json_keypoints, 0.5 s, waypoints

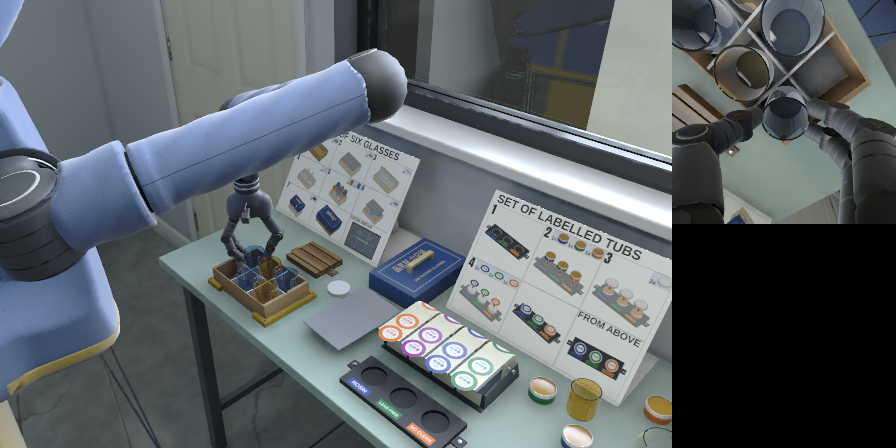R 550 74 73, 1 0 -100, -81 58 -1, 47, tips 0 -35 177, 15 34 178, -15 35 178. Base. Camera 37 -1097 931, 46 71 -53, 84 -55 -1
{"arm": {"points": [548.6, 74.6, 192.9, 576.8, 54.6, 73.3, 522.4, 93.5, 72.6], "thumb": [0.0, -35.1, 176.6], "index": [15.2, 34.0, 177.8], "middle": [-15.2, 34.6, 177.9]}, "base": [0.0, 0.0, 0.000]}

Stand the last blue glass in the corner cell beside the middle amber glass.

{"arm": {"points": [548.0, 74.1, 193.1, 581.6, 50.4, 73.5, 516.7, 96.7, 72.7], "thumb": [0.0, -42.6, 176.8], "index": [15.2, 40.8, 177.9], "middle": [-15.2, 41.5, 178.0]}, "base": [0.1, -0.1, 0.000]}
